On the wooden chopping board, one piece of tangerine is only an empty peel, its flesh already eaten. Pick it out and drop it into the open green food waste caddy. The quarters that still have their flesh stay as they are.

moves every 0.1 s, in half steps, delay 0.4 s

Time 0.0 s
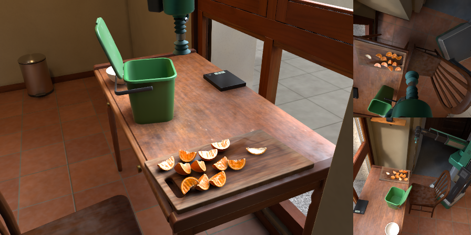C530 R499533352503600500437502422040e476491341

hold
R508512511502496498500
R519530529501492496500
R530546546503486495500
R538558559507480491500
R541564564508476487500
R541568568508472485500
R543566568508470485500
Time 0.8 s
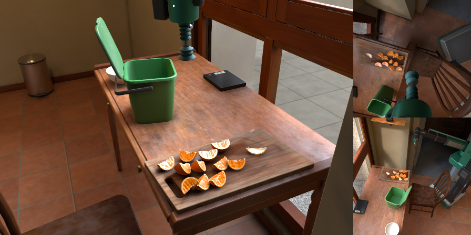C530 R502537356505600501441504419040e477494344

R541562564508468485500
R538562561507468483500
R538560559507468481500
R538558559505470479500
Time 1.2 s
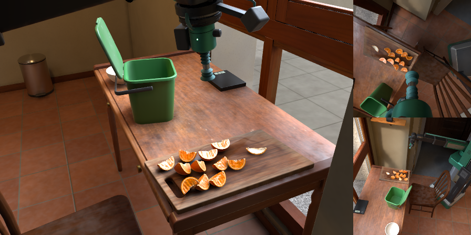C530 R511552371514599508458513410040e482506353

R536560561505470479500
R536560561503470479500
R538560561502470477500
R540562562502470477500
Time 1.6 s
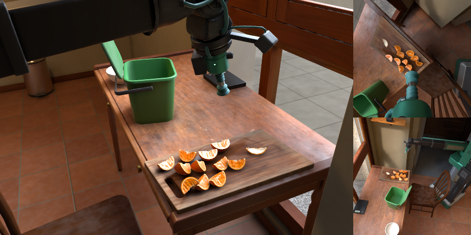C530 R519565384524596517483521404040e486519362

R541566564500472478500
R543566566501476480500
R540562562499480482500
R535554555500484486500
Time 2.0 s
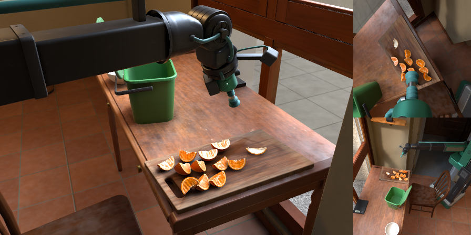C530 R528579398535590526510524403040e490533371

R528548546500488490500
R517530530501492494500
R506512511
hold
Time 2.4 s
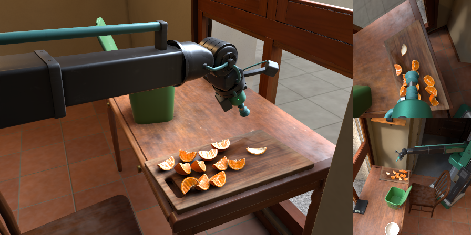C530 R537594412542585532530520407040e496548381

hold
hold
hold
R506522513498500500500
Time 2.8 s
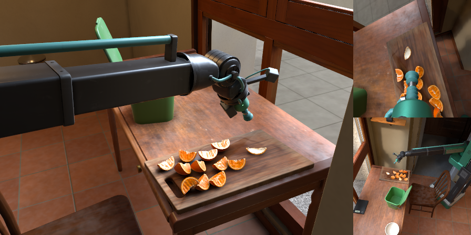C530 R540599418544583535536519409040e499556387

R513546528496500503500
R517564542497500505500
R518574546495500507500
R516576546495500507500
R515572544495500505500
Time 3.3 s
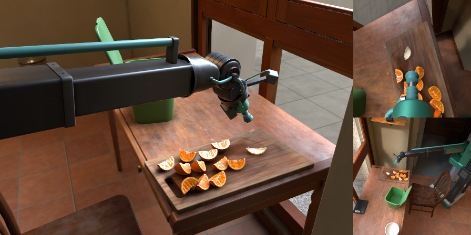C530 R541602420544583534536519408040e499557388

R512560537496500503500
R510542525498500502500
R504522514
hold
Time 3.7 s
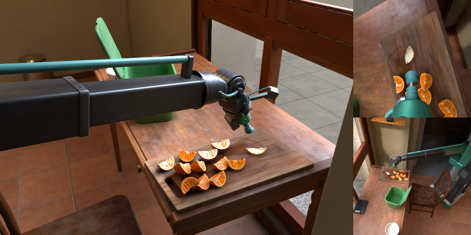C530 R545618430540586531535517408040e506570398

R500500500
hold
R502502500500500500460
R511518508
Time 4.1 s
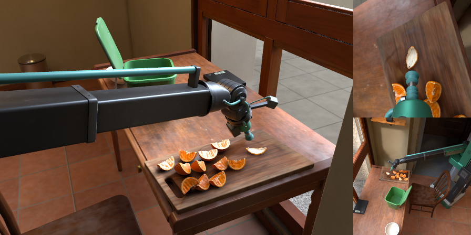C530 R547626435539587530534516408040e509578405

R521538515
R523548519
R523550517
R516542514
R512534510
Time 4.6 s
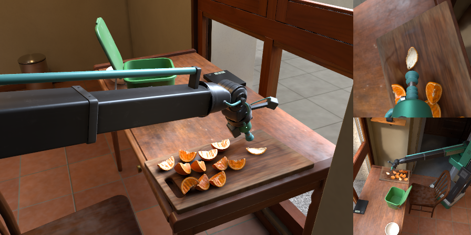C530 R547628435539587530534516408040e510580406

R509526507
R507520505
R505518503
R505514503
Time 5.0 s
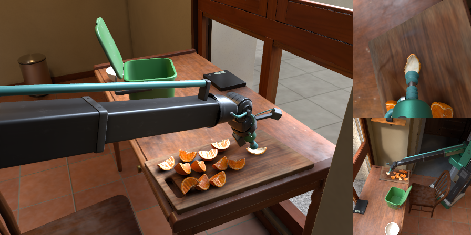C530 R552638439538587530534516408000e515589410

R502510502500500502500
hold
hold
R498496498
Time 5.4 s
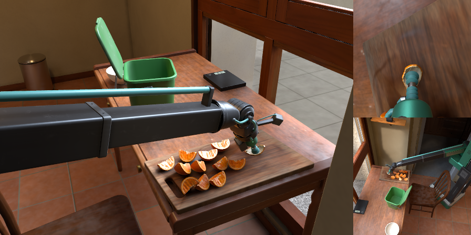C530 R554643440539587530534516408000e516594411

R493480495
R487460494
R481446495
R475438498
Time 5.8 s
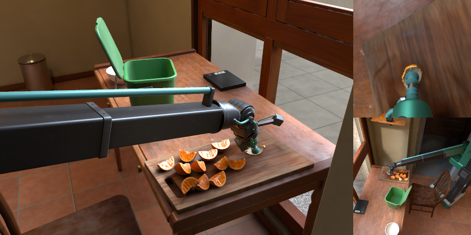C530 R554643440538588530534517408000e517594411

R474436502
R474440504
R480448503
R488470502
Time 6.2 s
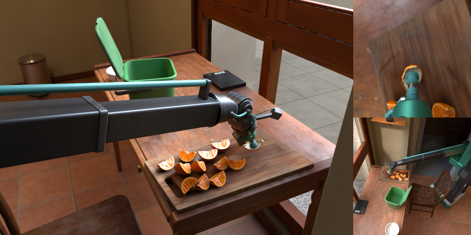C530 R551636439538588530534517408000e514587410

hold
hold
hold
R487486518
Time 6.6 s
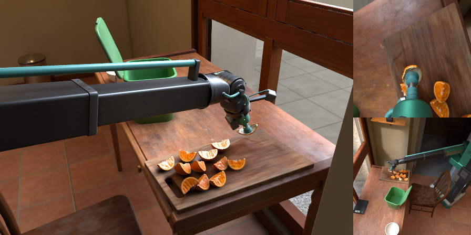C530 R546623440538588530534517408000e509575410

R472470539502498502500
R458458551503494504500
R449452559503492504500
R441450564505492503500
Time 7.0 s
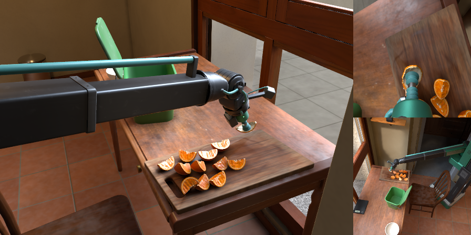C530 R545621440538588530534517408000e508574410

R438448565505492505500
R433448563505490507500
R431448564507490507500
R431450562507490505500
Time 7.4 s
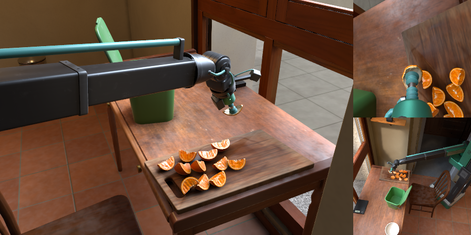C530 R535612452535588533538519409000e502566418

R427452562505488505500
R427456562505488507500
R427458562507488507500
R427464562507488507500
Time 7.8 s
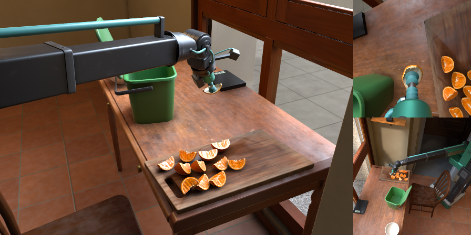C530 R521600466528587539543525413000e491556428

R421468565507488505500
R422474567507490505500
R424480567507490505500
R424492571507490505500
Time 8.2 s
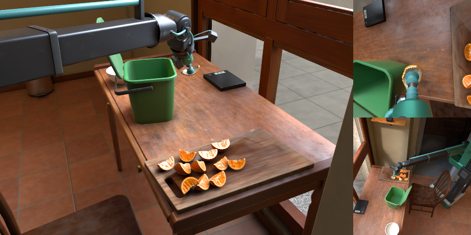C530 R504591480521587545550531419000e480548438

R427506573507490505500
R433524576505492505500
R441538576505494503500
R453556572505494503500
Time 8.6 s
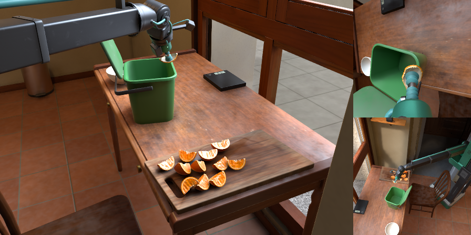C530 R487586495514585551555537425000e468543449

R467570562
R483576547
R492570536
R498560523
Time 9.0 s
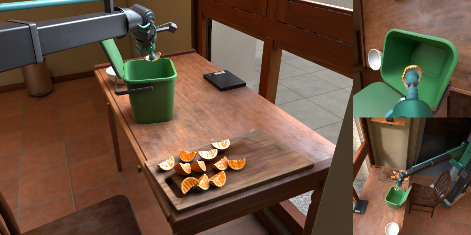C530 R473592512508583555558541429000e457548462

R502546512
R501526504
hold
hold
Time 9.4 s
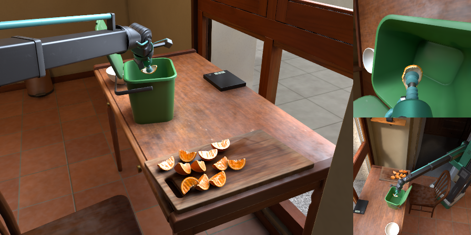C530 R469608522507583555558542430000e454563473

hold
hold
hold
R500500500500500500530
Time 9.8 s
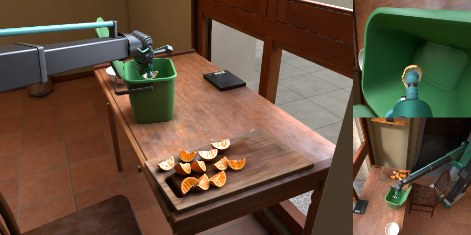C530 R469613523507583556558542430000e454568475

hold
hold
hold
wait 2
R502486498
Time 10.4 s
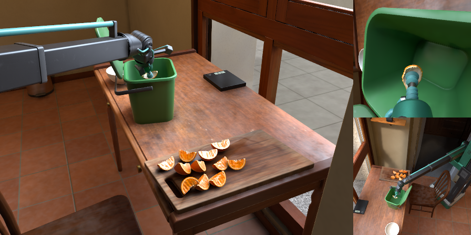C530 R469613523507583555558542430000e454568475

R501462494
R498440488
R497426482
R500418476
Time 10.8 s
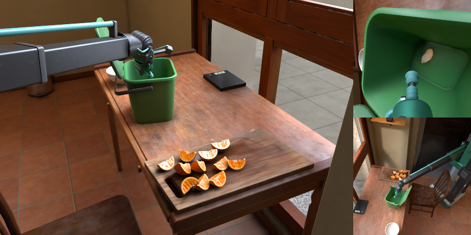C530 R469613523507583555558542430040e454568475

R501410469
R502412465
R502422463
R502434465
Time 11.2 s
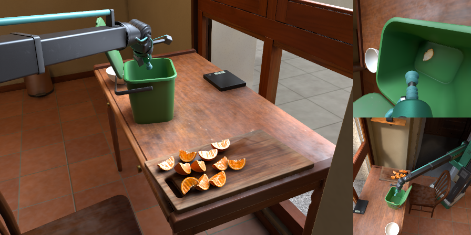C530 R469601521507583556558542430040e454558472

R503446467
R502462477
R500484490
hold
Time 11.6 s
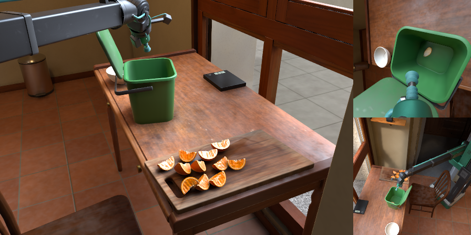C530 R470582513507583555558542430040e454541465

hold
hold
hold
hold
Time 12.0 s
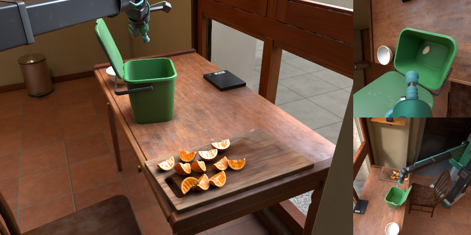C530 R470574508507583555558542430040e454533460

hold
hold
hold
hold
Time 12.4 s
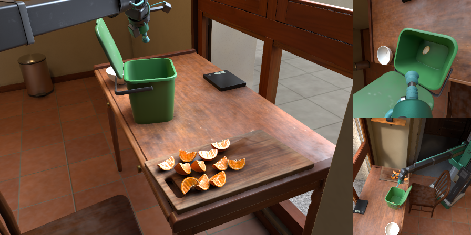C530 R470574508507583555558542430040e454533460

hold
hold
hold
hold
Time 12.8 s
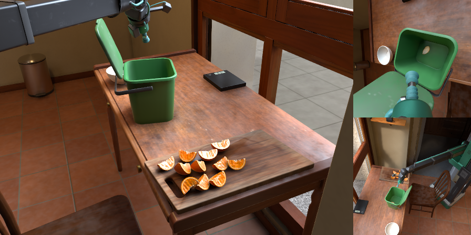C530 R470574508507583555558542430040e454533460

done
